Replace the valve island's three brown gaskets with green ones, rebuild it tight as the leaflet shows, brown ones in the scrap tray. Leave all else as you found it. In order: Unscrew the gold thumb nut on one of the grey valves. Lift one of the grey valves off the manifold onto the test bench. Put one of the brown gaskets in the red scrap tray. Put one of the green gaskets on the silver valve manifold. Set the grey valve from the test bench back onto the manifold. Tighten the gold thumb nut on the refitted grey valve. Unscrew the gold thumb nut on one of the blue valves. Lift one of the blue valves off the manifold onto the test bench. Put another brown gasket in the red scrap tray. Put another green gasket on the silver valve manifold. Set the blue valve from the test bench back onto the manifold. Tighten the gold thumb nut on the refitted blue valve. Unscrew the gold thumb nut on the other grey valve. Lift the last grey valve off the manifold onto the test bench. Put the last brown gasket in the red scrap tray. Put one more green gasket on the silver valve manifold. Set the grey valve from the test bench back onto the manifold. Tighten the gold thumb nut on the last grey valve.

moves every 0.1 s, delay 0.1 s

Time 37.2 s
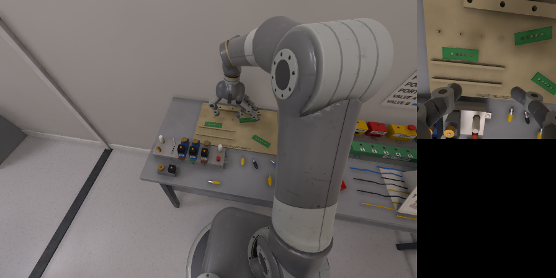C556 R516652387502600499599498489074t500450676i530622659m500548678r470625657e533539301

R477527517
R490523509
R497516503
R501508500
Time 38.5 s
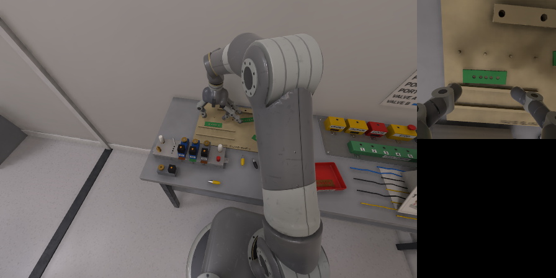C556 R504668395500600500599500488074t500450676i530622659m500548678r470625657e527549313

R500523500
R500519500
R500513500
R500508500
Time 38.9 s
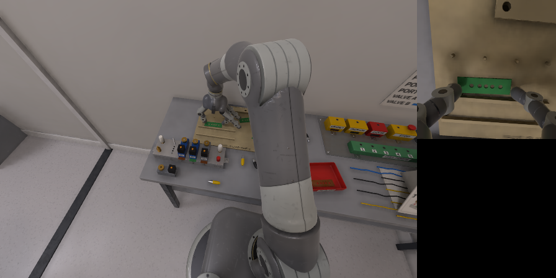C556 R504678395500600500599500488074t500450676i530622659m500548678r470625657e526553316

hold
hold
hold
R500500500500499500500t500508500i500502498m500492500
Rt500502500m500498500r500500501
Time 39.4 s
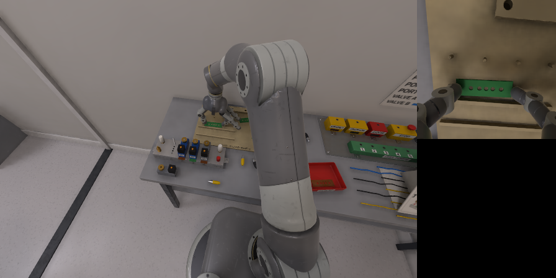C556 R504679396500600500599500488074t500450676i530622659m500548678r470625657e525553317

Rt500505500i500501499m500492499r500497503
Rt500509499i500497502m500487498r500493506
Rt500511498i500493505m500484497r500490508
Rt500511498i500492506m500485497r500491507
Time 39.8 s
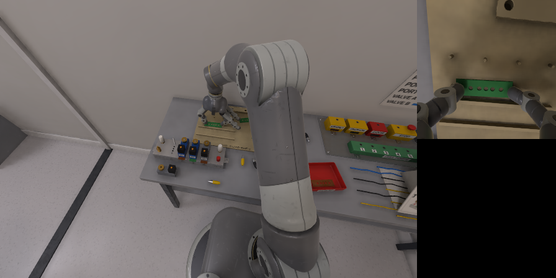C556 R504679396500600500599500489064t500455676i530620661m500542678r470621660e525553317

Ri500495504r500494504
Ri500498501r500497502
hold
Ri500499500r500502499
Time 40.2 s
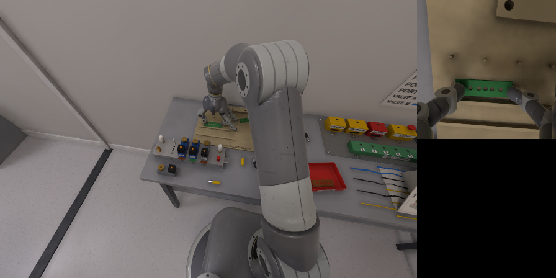C556 R504679396500600500599500489063t500455676i530609670m500542678r470606671e525554317

Ri500496503
Ri500493504
hold
R500495500i500499500
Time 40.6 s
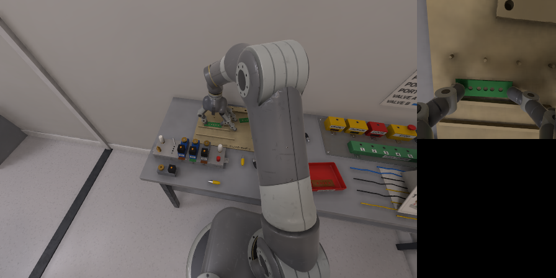C556 R504679396500600500599500489063t500455676i530606671m500542678r470608671e525554317

R500488500i500498501
R500479500i500497501
R500471499
R499458499
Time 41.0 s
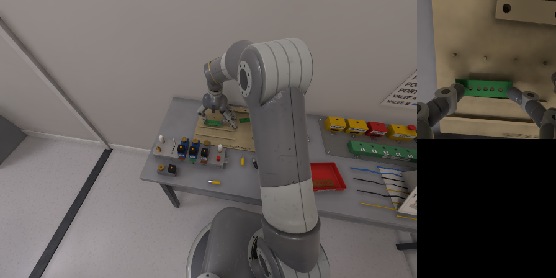C556 R504674395500600500599500488063t500455676i530601674m500542678r470608670e526551315

R498449498i500496502
R492453492500495500500
R484464486499488500500
R475477479499477499500
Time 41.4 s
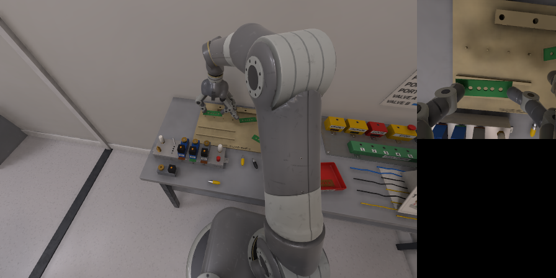C556 R502654394499600501600501491063t500455676i530597676m500542678r470608670e527544307

R468487473499467499500
R464494468499463500500
R461498466500463500500
R460500465500463500500
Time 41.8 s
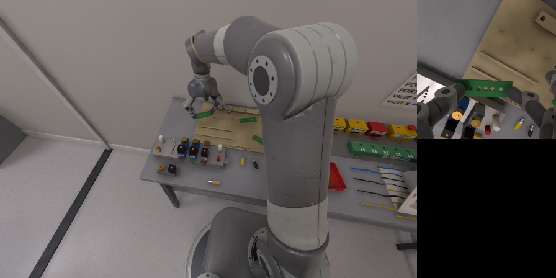C556 R489647382500600500593500536064t500455676i530595676m500542678r470608670e527540299

R459500465499463500500
R460500465499463500500
R461500466500464500500
R465502469499467500500
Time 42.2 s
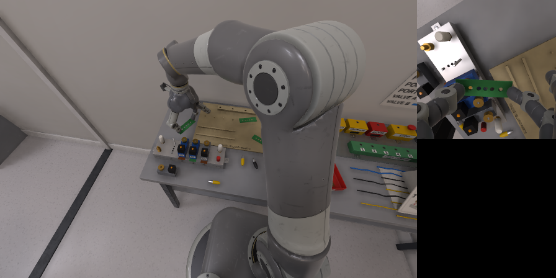C556 R472647366500600500558500582064t500455676i530595676m500542678r470608670e525537293

R472504475499472501500
R481511483499482501500
R489516489500491500500
R495518496
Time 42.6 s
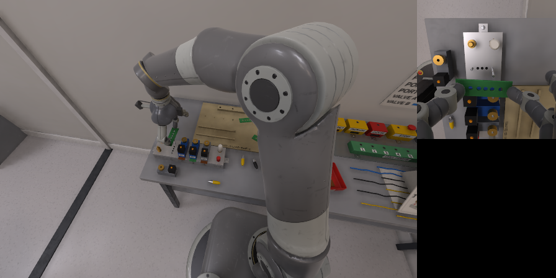C556 R459650355500600500519500598063t500455676i530595676m500542678r470608670e522537292

R499515499
R501508500
R500502500
hold
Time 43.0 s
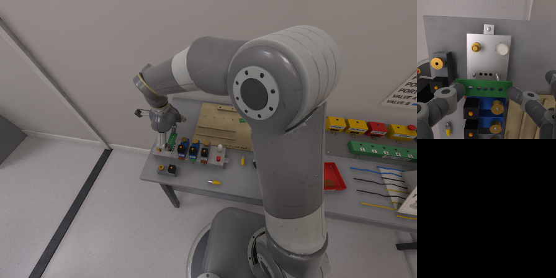C556 R458656353501600500516500599063t500455676i530595676m500542678r470608670e520539294

hold
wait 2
R500502500500499500500
R500503499
R500504499
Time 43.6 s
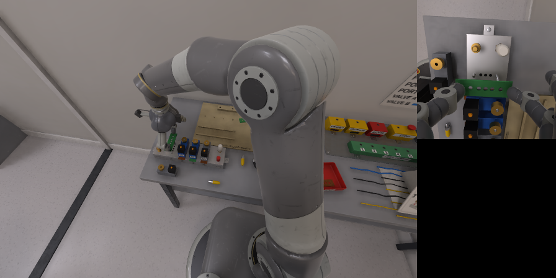C556 R458657353500600500516500599063t500455676i530595676m500542678r470608670e520539295

R500505500
R500506500
R500504500
R500502500
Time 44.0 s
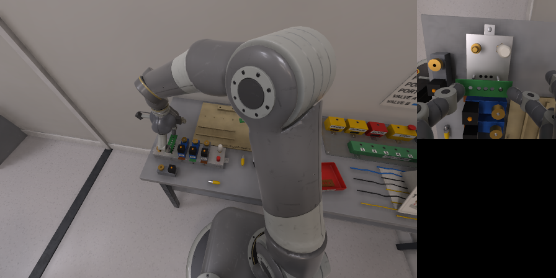C556 R458659353500600500516500599063t500455676i530595676m500542678r470608670e520539295

hold
hold
hold
R501504500
R500510500
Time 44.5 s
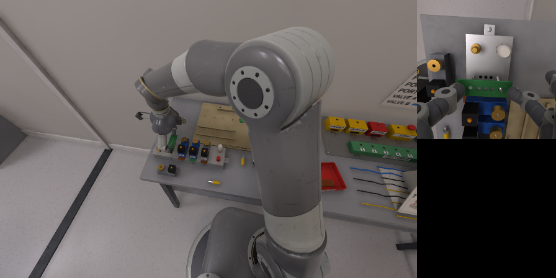C556 R458659353500600500516500599063t500455676i530595676m500542678r470608670e520540296

R500516500
R500519500
R501517500
R501514500
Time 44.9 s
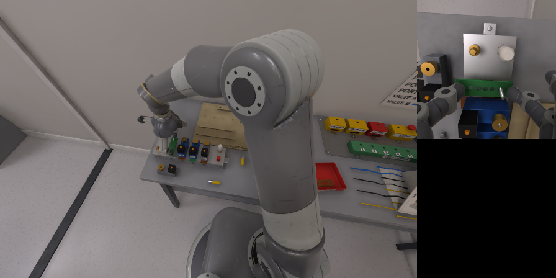C556 R458666353500600500516500599063t500455676i530595676m500542678r470608670e518542298

R500510500
R500508500
hold
R500501500
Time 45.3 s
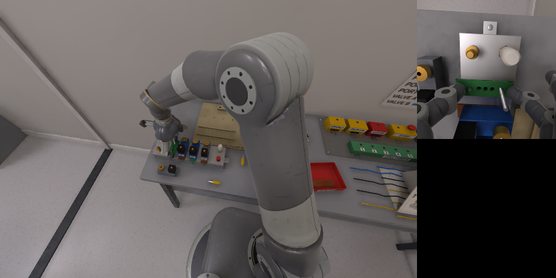C556 R458671353500600500516500599064t500455676i530595676m500542678r470608670e517543300

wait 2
Rt500509499i500502499m500487498r500501499
R500500500500499500500t500499500i500514492m500498500r500507495
Rt500490500i500517490m500510500r500514489
R500499500t500486500i500525483m500515500
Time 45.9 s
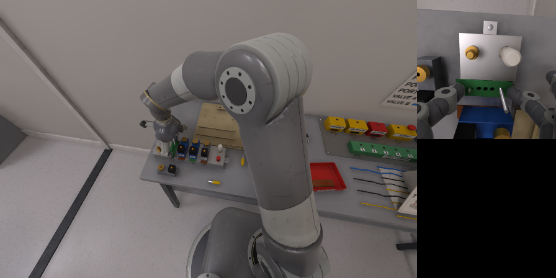C556 R458671353500600500515500599064t500455676i530598675m500542678r470609669e517543300

R500493500m500515500r500510492
R500485500i500513490r500508493
R501471500m500503500r500505496
R501461499r500503497
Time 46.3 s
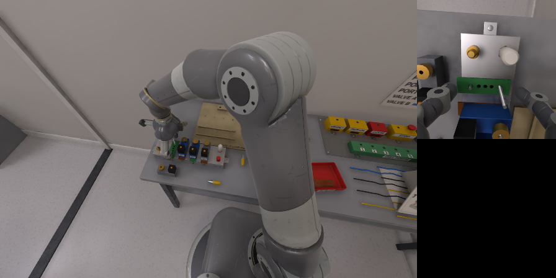C556 R458668353500600500515500599090t500443676i530622659m500556678r470622659e518542299

R500463496500499500500
R498471494499495500500
R497482491499485500500r500503497
R498492488500475500500
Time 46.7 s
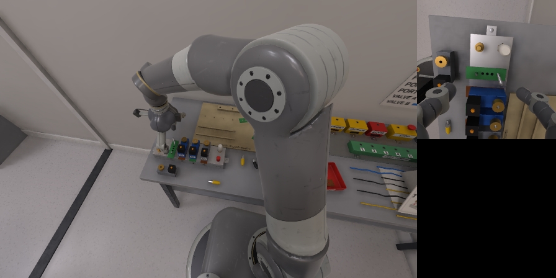C556 R457653352500600500512500599092t500441676i530624657m500557678r470622659e522537292

R498498484500468500500
R496499480500463500500
R495500478500462499500
R496500478500462499500
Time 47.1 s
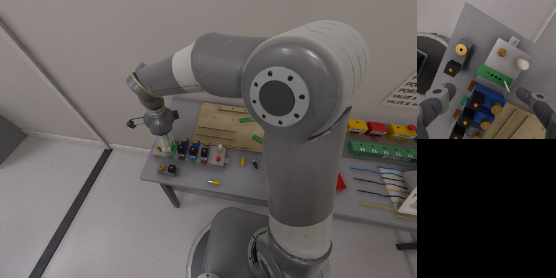C556 R456650345499600500465499594092t500441676i530625657m500557678r470622659e524535289

R496500479499462500500e507498498
R496501480499462500500
R497502482500463500500
R497505483500465500500
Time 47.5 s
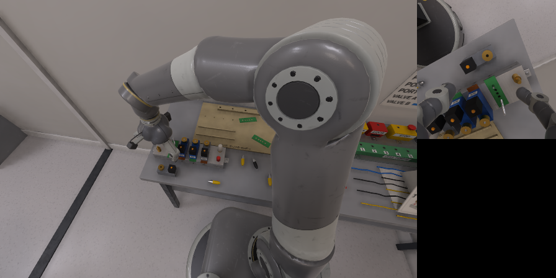C556 R454651336500600500418500558092t500441676i530625657m500557678r470622659e527534288

R498509485500473500500
R498514487499482500500
R498516492499491500500
R500514496
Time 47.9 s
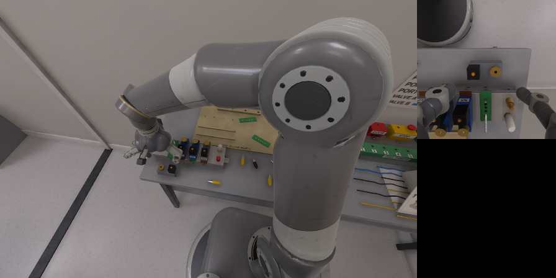C556 R453655329500600500402500518092t500441676i530625657m500557678r470622659e527534288

R501508498
hold
R500500500
hold
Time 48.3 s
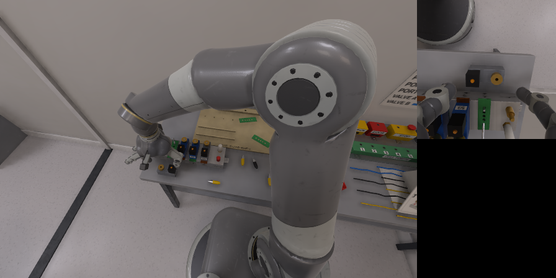C556 R453659328500600500401500516092t500441676i530625657m500557678r470622659e526535289

R500501500t500503500m500497500r500503498
R500505500i500499501m500495500r500502498
R500511500i500501500m500497500r500502498
R500522500t500503500i500499501m500494500r500500499
R500530501t500501500i500500499m500501500r500501499
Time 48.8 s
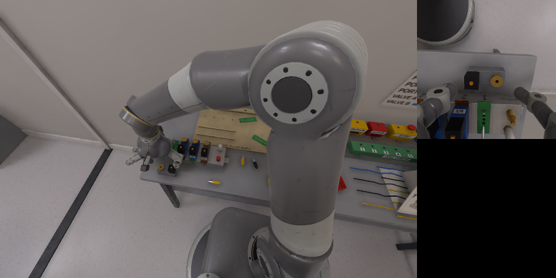C556 R453662328500600500401500516086t500444676i530625657m500553678r470624657e526536291

R500531500500499500500m500501500
R500527500i500503497m500502500
R500520500
R500513500i500505496
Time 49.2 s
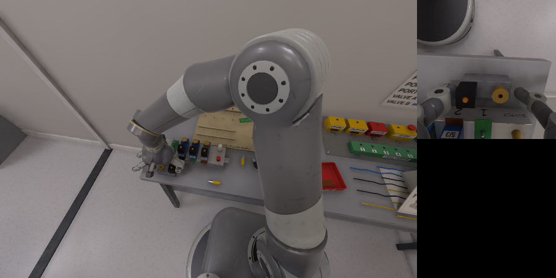C556 R453675328500600499401500516086t500444676i530621661m500553678r470625657e521540298

Ri500505496
R501501500i500503497
Ri500501499
R500500500
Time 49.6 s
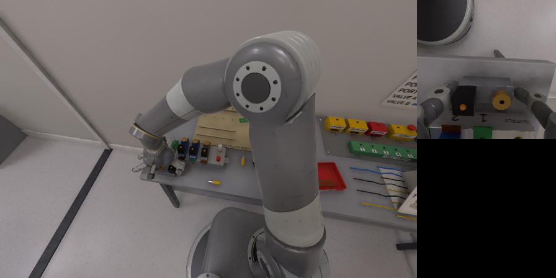C556 R453678328500600500401500516086t500444676i530624658m500553678r470625657e520542300

Rt500504500m500496500
Rt500512500m500488500
Rt500504500i500501499m500494500r500498502
Rt500499500m500498500r500500501
Rt500504499m500493499r500499501
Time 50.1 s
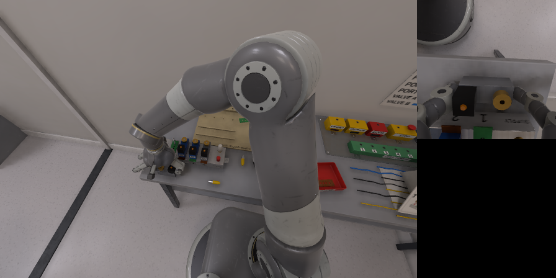C556 R453678328500600500401500516077t500448676i530623659m500549678r470624657e520542299

Rt500511499i500498502m500484498r500495504
Rt500517498i500494505m500476496r500492507
Ri500491507r500491507
Rt500517498i500491507m500476496r500493505
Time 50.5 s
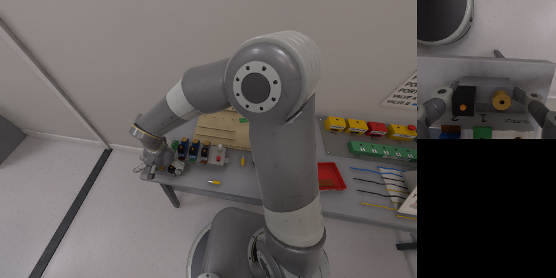C556 R453678328500600500401500516074t500449676i530618663m500547678r470617664e520542299

Ri500493505r500494504
Rr500493505
Ri500499501r500492505
hold
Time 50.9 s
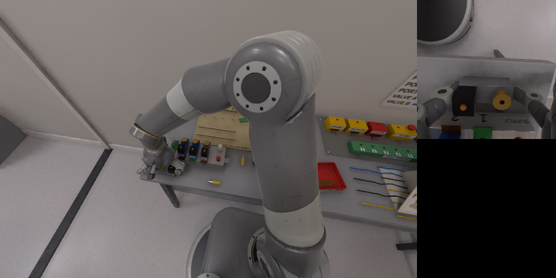C556 R453678328500600500401500516074t500450676i530607671m500547678r470609669e520542299

R500498500i500501499r500498501
R500493500r500498501
R500484500m500475496r500497501
R500471500i500497502
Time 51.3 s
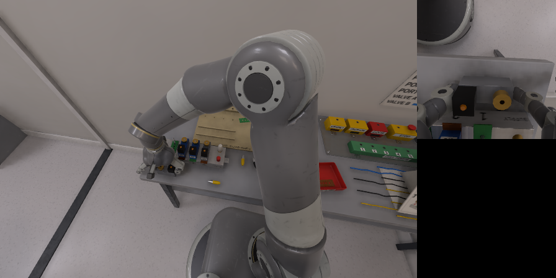C556 R453676328500600500401500516074t500450676i530607671m500547678r470604672e521541299

R500461500i500496502r500497501
R501455501r500496502
R501456503500501500500r500495502
R501465508500508499500i500497502r500495502
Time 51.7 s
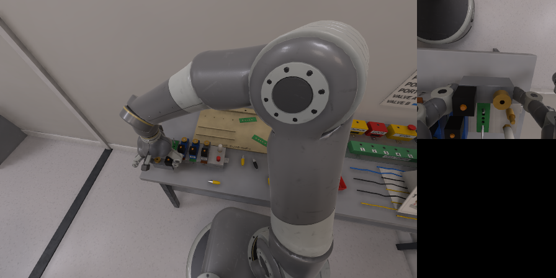C556 R453659328499600500401499516074t500450676i530603673m500547678r470599674e526536291

R502476513500516499500i500496502
R503486514499524500500
R503492514500530500500
R503495515500532500500i500498501
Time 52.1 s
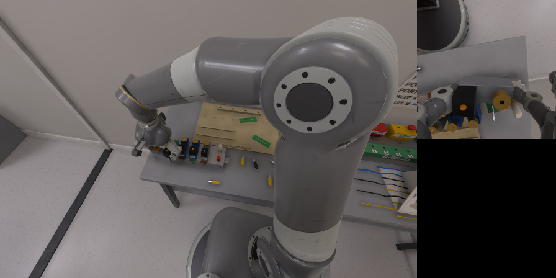C556 R454649334500600500410500544074t500450676i530599675m500547678r470595676e528533286

R503497516500532500500
R504499517500532500500
R504499518500532500500
R504499519500532500500
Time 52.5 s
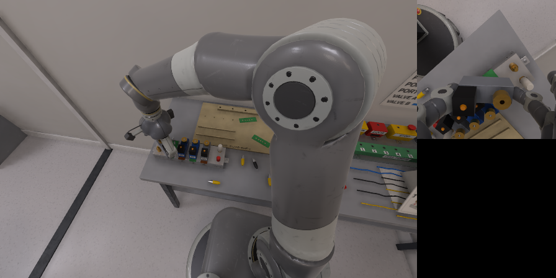C556 R456648341500600500442500582074t500450676i530598675m500547678r470595676e526534288

R504499519500532500500
R504500518500532500500
R504500517501531500500
R503501513501527500500
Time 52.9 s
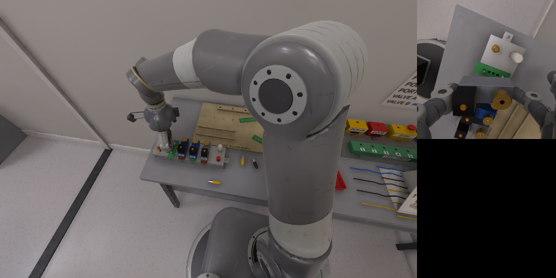C556 R457649349500600500489500599074t500450676i530598675m500547678r470595676e524536291

R502504509500522500500
R502508507500512500500
R501510505
R501506503501500500500
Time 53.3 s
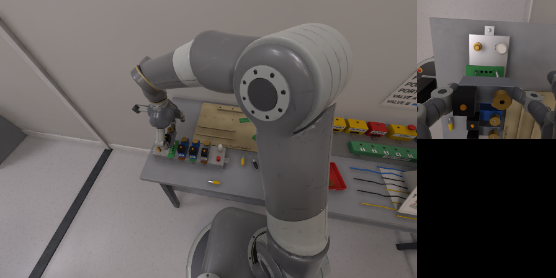C556 R458651353500600500516500599074t500450676i530598675m500547678r470595676e522537293

hold
hold
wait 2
R500500499
R500502499
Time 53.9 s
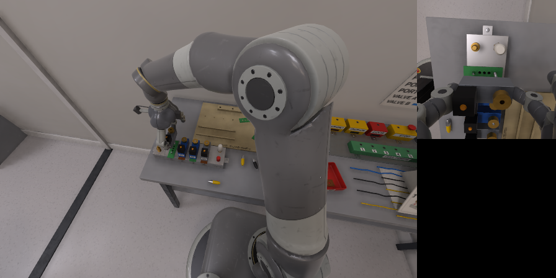C556 R458652354500600500516500599074t500450676i530598675m500547678r470595676e522538294

R500503499
R500504500
R500504500
R500505500
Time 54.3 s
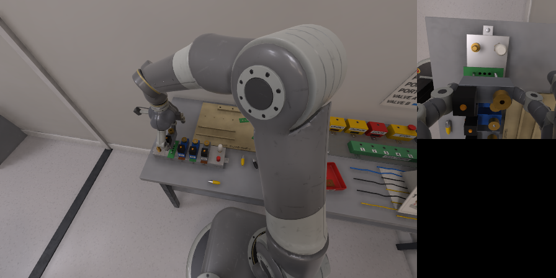C556 R458654354500600500516500599074t500450676i530598675m500547678r470595676e521538294

hold
R501501500
hold
hold
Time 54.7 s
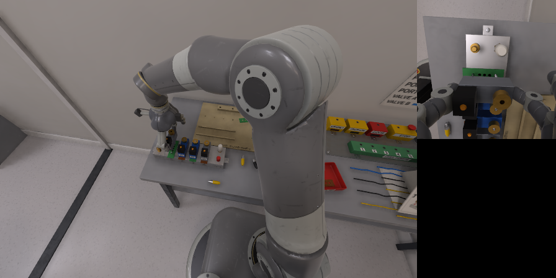C556 R458656354500600500516500599074t500450676i530598675m500547678r470595676e521539295

hold
R500505499
R500512500
R500515500
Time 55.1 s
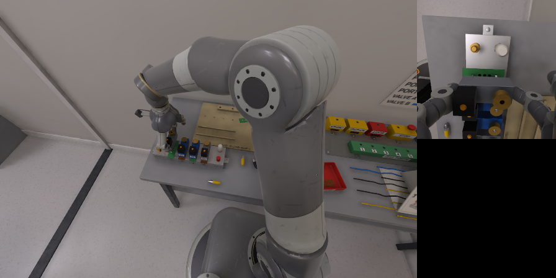C556 R458658354500600500516500599074t500450676i530598675m500547678r470595676e521539295

R500515500
R500512499
R500510500
R500509500
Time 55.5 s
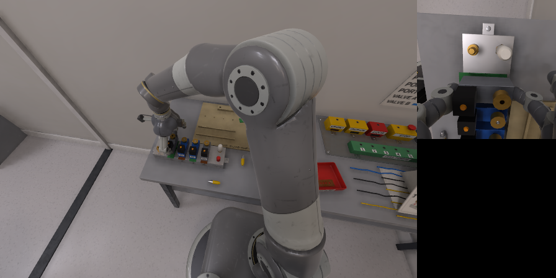C556 R458664354500600500516500599074t500450676i530598675m500547678r470595676e519541298

R500509500
R500505499
hold
hold
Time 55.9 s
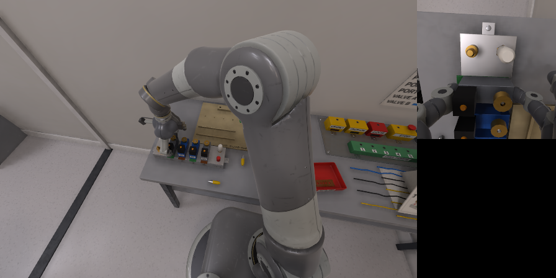C556 R458667354500600500516500599074t500450676i530598675m500547678r470595676e518542299

hold
R500500500t500512499i500499500m500481497
Rt500504500m500494500
Rt500499500i500501500m500501500
R500499501t500498500i500501500m500502500
R501494501t500497500m500503500
R501489501t500496500m500504500
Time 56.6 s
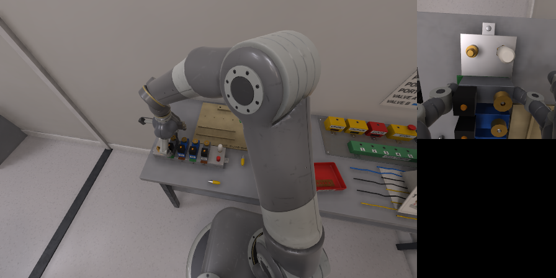C556 R458667354500600500516500599078t500448676i530598675m500549678r470595676e518542299

R501486501t500491500i500513492m500508500r500514493
R501487501t500491500i500515491r500520489
Rt500495500i500516490r500522486
R500498500t500499500i500514490r500516489
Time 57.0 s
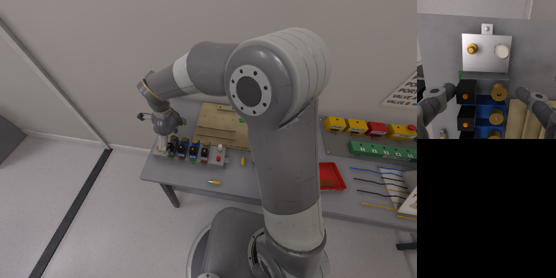C556 R458661354500600501516499599092t500440676i530609669m500556678r470609669e520540297

Ri500511491r500511491
Rt500501500i500509492r500507494
R498499499i500506495r500503497
R487499493r500505496
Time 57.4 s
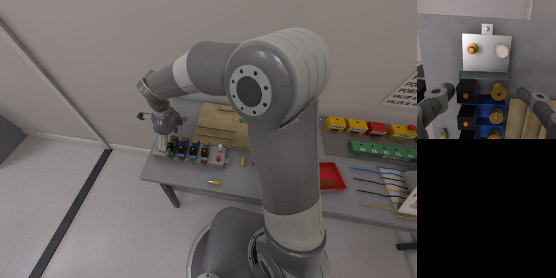C556 R458661354500600500516500599094t500440676i530622659m500557678r470620661e520540297

R478500486r500505496
R488501481r500505496
R506500480r500501499
R518499485
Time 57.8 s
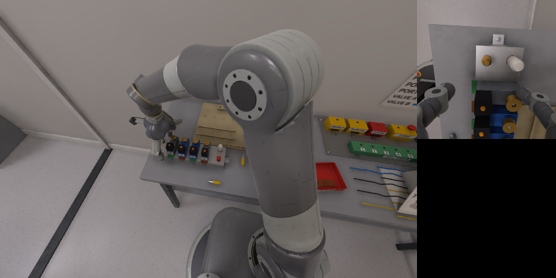C556 R453661348500600501516499599095t500440676i530625657m500558678r470624657e518540295

R523500488
R520499484m500486501
R512499483m500480501
R509500499m500477501
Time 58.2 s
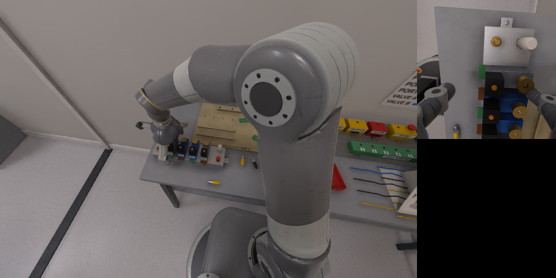C556 R460661343500600501516499599108t500440676i530625657m500571677r470624657e522536290

R509500519m500480500
R498500531m500488500
R483501530m500502501
R472501511m500508501
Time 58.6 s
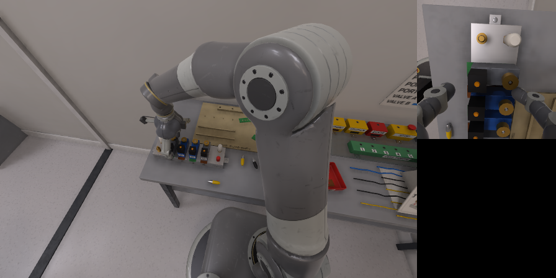C556 R460661351500600500516500599086t500439676i530625657m500548678r470624657e522538293

R473500491m500509500
R488499481
R506499480
R518499486
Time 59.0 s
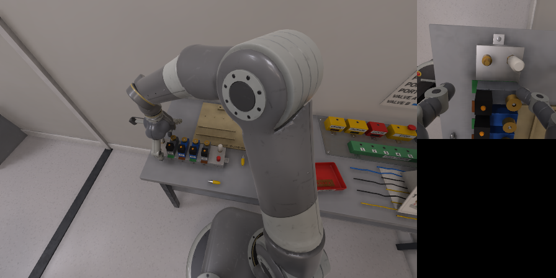C556 R453661348500600500516499599096t500440676i530625657m500558678r470624657e517540296

R524500488499501500500
R521500484m500488501
R511500482m500481502
R508500499m500479502
